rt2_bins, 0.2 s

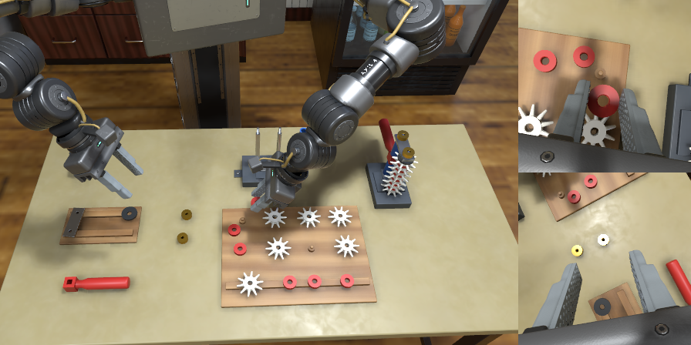R 485 -263 999, 25 43 -87, 87 -50 0, 47. L 511 -11 861, -16 -47 -87, -94 33 0, 29. Base. Camera 1020 -176 1672, -57 19 -80, 29 96 2

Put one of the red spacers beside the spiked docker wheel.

0 128 128 128 128 128 128 146 107 143 155 127 128 126 255 128 128 128
